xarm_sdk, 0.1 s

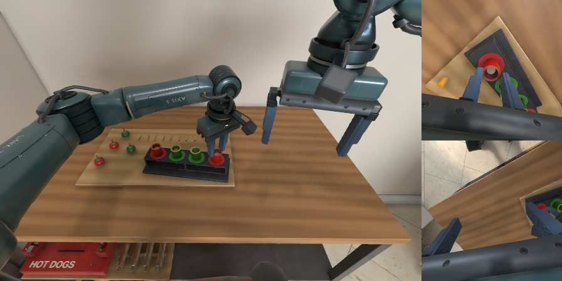R 387 -66 273, 0 0 -100, 0 100 0, 110. L 516 110 99, 6 8 -100, -78 63 0, 30. Base. Camera 111 21 481, 74 19 -65, 25 -97 0
right.set_servo_cartesian([386.6, -66.2, 273.2, 180.0, 0.0, 180.0])
right.set_gripper_position(850)
left.set_servo_cartesian([515.5, 109.6, 98.6, 179.7, 5.3, -129.1])
left.set_gripper_position(234)
base.move(0.0, 0.0, 0.0)

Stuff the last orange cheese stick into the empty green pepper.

left.set_servo_cartesian([516.5, 109.8, 99.6, 179.3, 5.6, -129.6])
base.move(0.0, 0.1, 0.0)
